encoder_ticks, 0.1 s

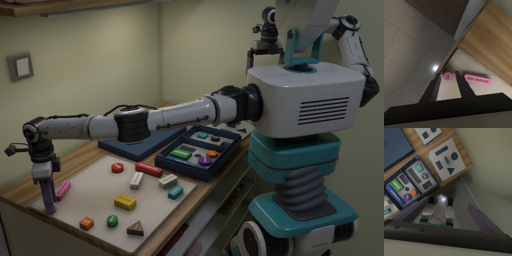R joints 124 24 -91 101 -57 96 -101, 367 -61 1094, 0 0 -100, 0 -100 0, 128. L joints 85 105 -100 56 100 -78 -145, 159 784 831, 0 0 -100, 100 -9 0, 47. Torso joints 322. Base. Camera -824 678 1523, 85 -31 -42, -33 -94 2
3455,2321,1015,3196,1397,3146,896,128,3013,3247,905,2689,3183,1160,397,47,322,0,0,2048

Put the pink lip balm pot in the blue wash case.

3455,2320,1015,3196,1397,3146,896,128,3013,3247,905,2689,3183,1161,397,24,322,0,0,2048
